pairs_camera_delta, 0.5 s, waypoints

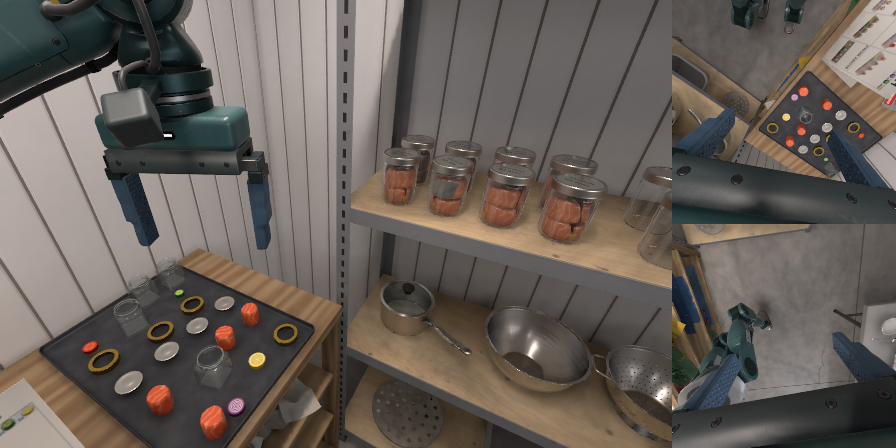R 431 199 84, 0 86 51, 92 20 -33, 110. L -135 9 326, 0 86 51, -100 -3 4, 110. Base. Head 3 31. Camera 651, 0 -86 -51

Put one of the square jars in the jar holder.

R: position x=+0 y=+1 z=-1 rotation rx=-0.2 ry=-0.5 rz=-0.4 | L: position x=+0 y=+0 z=-1 rotation rx=+0.1 ry=+0.0 rz=+0.0 | base forward=+133 left=-47 turn_left=-0.1
